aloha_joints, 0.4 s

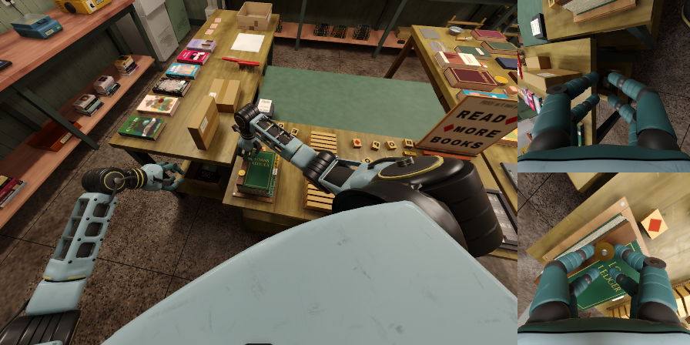R joints 30 18 -26 75 27 -96 92, 519 -224 115, 0 0 -100, 28 -96 0, 23, tips 19 -19 132, 19 20 132, -19 14 130, -19 -14 130. L joints 27 29 -37 95 -123 67 168, 525 74 189, 27 -54 -80, -63 52 -57, 11, tips 19 13 131, 19 -14 131, -19 -14 131, -19 14 131. Torso joints 917. Base. Head -30 60. Camera 112 -33 740, 43 -25 -87, -50 -87 0
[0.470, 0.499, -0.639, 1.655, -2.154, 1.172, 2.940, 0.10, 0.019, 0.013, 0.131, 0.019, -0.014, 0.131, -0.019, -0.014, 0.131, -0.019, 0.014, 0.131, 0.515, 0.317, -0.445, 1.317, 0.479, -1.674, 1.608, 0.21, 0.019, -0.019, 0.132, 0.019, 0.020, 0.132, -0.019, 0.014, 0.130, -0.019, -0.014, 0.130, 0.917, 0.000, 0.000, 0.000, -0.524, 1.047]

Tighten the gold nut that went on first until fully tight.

[0.466, 0.503, -0.639, 1.665, -2.156, 1.172, 2.944, 0.10, 0.019, 0.014, 0.131, 0.019, -0.014, 0.131, -0.019, -0.014, 0.131, -0.019, 0.014, 0.131, 0.511, 0.304, -0.431, 1.319, 0.460, -1.684, 1.677, 0.02, 0.019, -0.001, 0.123, 0.019, -0.008, 0.118, -0.019, -0.006, 0.119, -0.019, 0.006, 0.119, 0.917, 0.000, 0.000, 0.000, -0.523, 1.047]
